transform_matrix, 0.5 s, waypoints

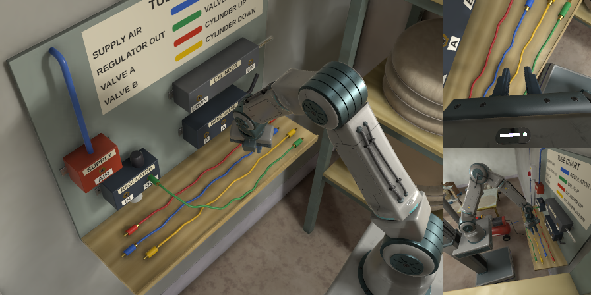R 548 -138 102, 13 -29 -95, -91 -41 0, 25. Base. Camera 51 673 1179, 40 -53 -75, -81 -59 -1
matrix: 0.392 -0.911 0.132 0.548 -0.862 -0.413 -0.293 -0.138 0.321 0.001 -0.947 0.102; gripper: 0.025
base: 0.000 0.000 0.000

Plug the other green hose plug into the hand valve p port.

matrix: -0.142 -0.989 -0.046 0.488 -0.934 0.149 -0.324 -0.304 0.327 -0.003 -0.945 0.048
